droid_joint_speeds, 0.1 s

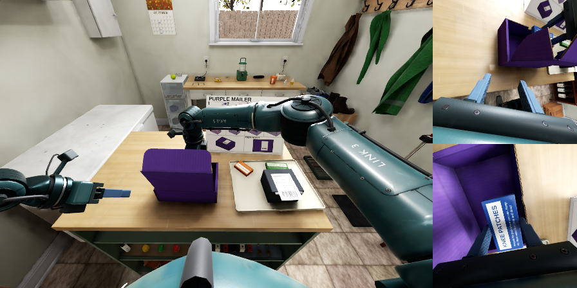R joints 94 0 -108 63 -78 76 -21, 522 34 113, 1 0 -100, 99 -15 0, 54. L joints 77 91 -89 132 -91 41 22, 382 258 158, 41 -48 -77, -35 -87 36, 55. Torso joints 479. Base. Camera 115 -8 538, 78 -7 -63, -9 -100 0

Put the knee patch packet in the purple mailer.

[-0.30, -0.16, -0.11, -0.22, -0.13, -0.20, -0.06, 0.61, 0.00, -0.02, 0.01, 0.01, -0.03, 0.01, 0.04, 0.50, 0.000, 0.000, 0.000, 0.00]
